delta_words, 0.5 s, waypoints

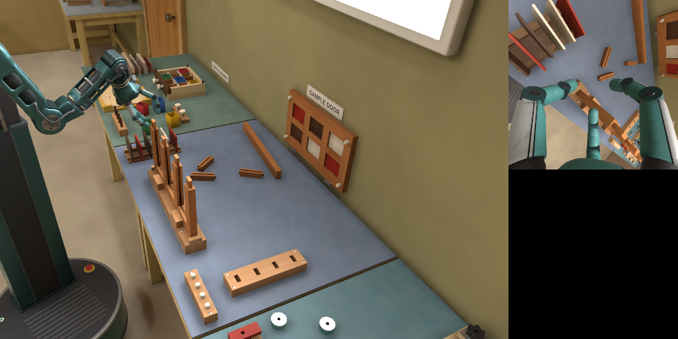R -353 716 1339, 53 84 8, 71 -39 -59, 58, tips 0 -37 152, 32 19 152, -33 19 152. Base. Camera 939, 2 57 82, 100 -4 0

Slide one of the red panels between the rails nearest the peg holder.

R left 12 down 38 away 27 tipnear 10 ccw 39 tipright 13 close 1t500500500i500500500m499500500 B500500500
